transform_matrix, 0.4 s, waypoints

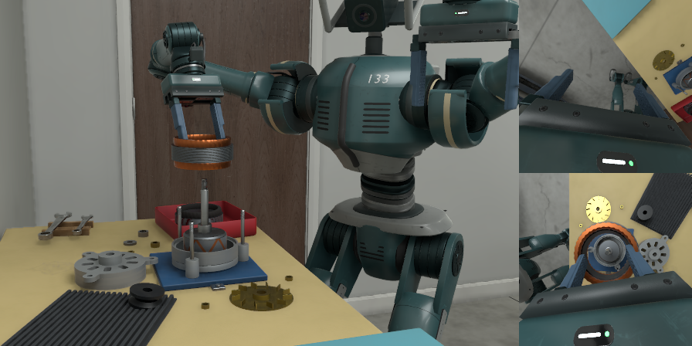R 420 -159 270, 15 40 -91, 95 -32 1, 69. L 455 353 356, 0 0 -100, 0 -100 0, 110. Base. Camera 1206 612 381, -77 -61 -17, -62 78 1
right matrix: 0.288 0.947 0.146 0.420 0.859 -0.322 0.398 -0.159 0.424 0.011 -0.906 0.270; gripper: 0.069
left matrix: 1.000 0.001 0.000 0.455 0.001 -1.000 -0.001 0.353 0.000 0.001 -1.000 0.356; gripper: 0.110
base: 0.000 0.000 0.000

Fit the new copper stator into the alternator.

right matrix: 0.286 0.947 0.147 0.419 0.857 -0.321 0.403 -0.156 0.428 0.011 -0.904 0.188; gripper: 0.081
left matrix: 1.000 0.001 0.000 0.455 0.001 -1.000 0.000 0.352 0.000 0.000 -1.000 0.356
